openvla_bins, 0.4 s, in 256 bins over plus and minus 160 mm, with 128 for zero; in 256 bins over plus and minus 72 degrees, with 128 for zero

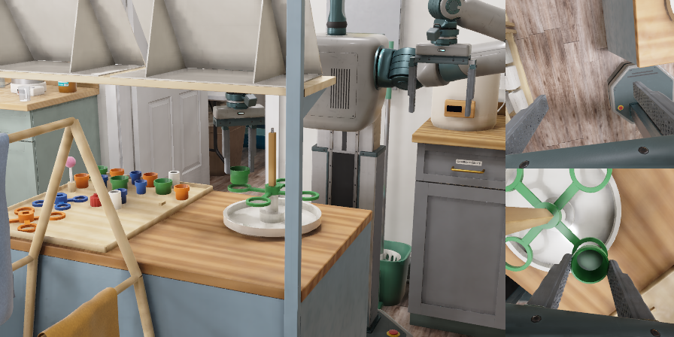R -36 -2 1866, 0 97 25, -97 6 -23, 54. L 475 -150 1784, 0 97 26, -91 -10 40, 128. Base. Camera 618, 0 -97 -26

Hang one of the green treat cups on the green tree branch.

129 133 129 128 128 128 88 128 128 128 128 128 128 255 128 128 128
